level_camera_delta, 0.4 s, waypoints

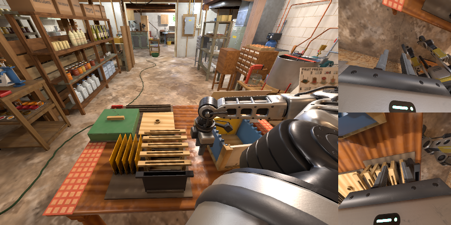R 131 435 345, 1 100 1, 6 1 -100, 38. L -398 317 33, 0 100 0, 99 0 11, 34. Base. Head -46 36. Camera 646, 0 58 81, 100 0 0

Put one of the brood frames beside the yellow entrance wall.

R341516470499504500500 L500500500500500500500 B500500500
